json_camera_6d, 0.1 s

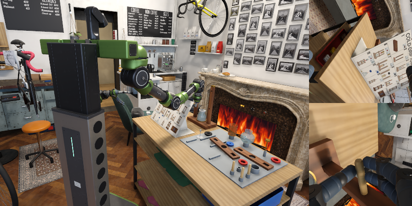R 335 7 1588, -17 45 88, -29 -87 39, 8, tips 0 -13 145, 12 11 147, -12 12 146. L -269 -45 1662, 88 33 33, 47 -69 -55, 126, tips 0 75 145, 12 -74 147, -12 -74 147. Base. Camera 657, 2 -95 -31
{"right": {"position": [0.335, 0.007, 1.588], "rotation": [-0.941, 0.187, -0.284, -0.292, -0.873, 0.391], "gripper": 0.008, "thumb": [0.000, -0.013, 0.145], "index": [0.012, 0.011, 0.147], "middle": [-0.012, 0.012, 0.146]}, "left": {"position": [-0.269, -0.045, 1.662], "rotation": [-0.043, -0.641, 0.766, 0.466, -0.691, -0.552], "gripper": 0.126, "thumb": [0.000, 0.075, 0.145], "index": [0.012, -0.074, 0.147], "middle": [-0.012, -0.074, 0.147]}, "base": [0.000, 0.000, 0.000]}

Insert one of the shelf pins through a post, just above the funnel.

{"right": {"position": [0.350, 0.004, 1.596], "rotation": [-0.941, 0.181, -0.285, -0.286, -0.876, 0.388], "gripper": 0.000, "thumb": [0.000, -0.009, 0.144], "index": [0.012, 0.007, 0.145], "middle": [-0.012, 0.009, 0.145]}, "left": {"position": [-0.269, -0.045, 1.662], "rotation": [-0.043, -0.641, 0.767, 0.465, -0.692, -0.552], "gripper": 0.126, "thumb": [0.000, 0.075, 0.145], "index": [0.012, -0.074, 0.147], "middle": [-0.012, -0.074, 0.147]}, "base": [0.000, 0.000, 0.000]}
